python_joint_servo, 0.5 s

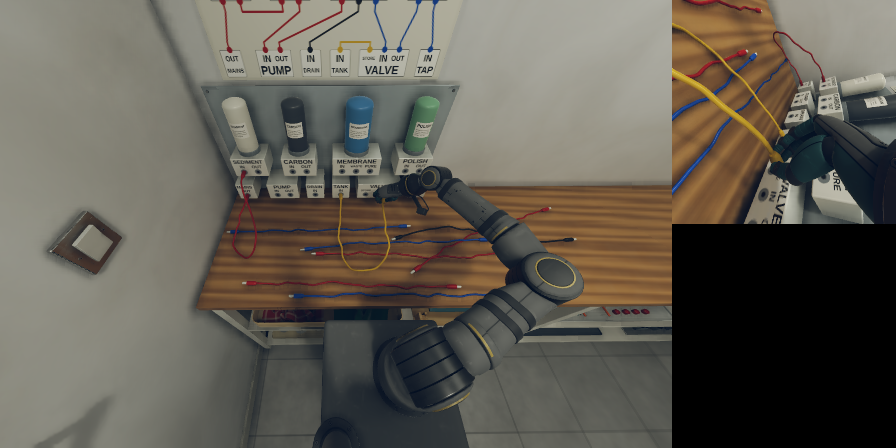R joints 68 79 90 96 -57 48 -71, 564 -11 966, 43 -4 -90, 15 99 3, 8, tips 10 30 104, 20 51 106, 5 51 105. Torso joints 571. Base. Head 0 52. Camera 15 158 1536, 61 0 -79, 0 -100 0
arm.servo_j([1.186, 1.384, 1.563, 1.676, -0.987, 0.842, -1.234])
arm.gripper.move(0.008)
arm.move_thumb(0.010, 0.030, 0.104)
arm.move_index(0.020, 0.051, 0.106)
arm.move_middle(0.005, 0.051, 0.105)
torso.move(0.571)
base.move(0.000, 0.000, 0.000)
head.move(-0.001, 0.909)

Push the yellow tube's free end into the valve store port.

arm.servo_j([0.881, 1.536, 1.466, 1.347, -1.006, 0.854, -1.450])
arm.gripper.move(0.000)
arm.move_thumb(0.014, 0.048, 0.097)
arm.move_index(0.018, 0.040, 0.102)
arm.move_middle(0.005, 0.043, 0.102)
